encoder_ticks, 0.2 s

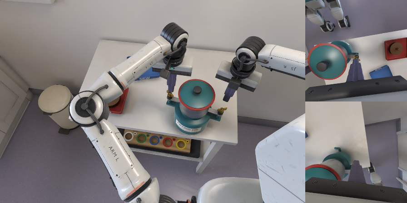R joints 127 -4 -127 71 -39 73 77, 485 24 175, 0 0 -100, -39 -92 0, 0. L joints 112 43 -99 88 -74 97 -140, 495 239 203, 0 0 -100, 9 100 0, 0. Torso joints 355. Base. Camera 49 233 890, 48 9 -87, 10 -99 -5
3496,2000,599,2854,1599,2880,2922,0,3327,2533,927,3054,1208,3157,458,0,355,0,0,2048

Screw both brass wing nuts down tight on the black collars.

3516,2005,614,2857,1606,2901,2916,0,3342,2542,908,3052,1217,3152,739,24,355,0,0,2048
